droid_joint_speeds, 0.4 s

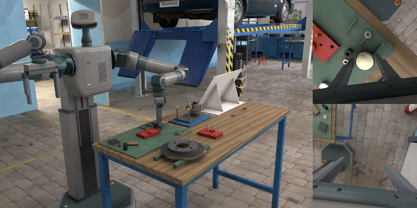R joints 47 89 -14 134 -66 113 -130, 325 -456 297, 0 0 -100, 0 -100 0, 128. L joints 68 46 -82 128 73 -93 -51, 456 196 27, 0 0 -100, -75 67 0, 70. Torso joints 741. Base. Camera 1609 -1095 621, -65 71 -27, 75 67 -3

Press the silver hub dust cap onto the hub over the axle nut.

[0.00, 0.00, 0.00, 0.00, 0.00, 0.00, 0.00, 0.00, 0.00, -0.01, 0.00, -0.01, 0.00, 0.00, 0.00, 0.63, 0.000, 0.000, 0.000, 0.000]
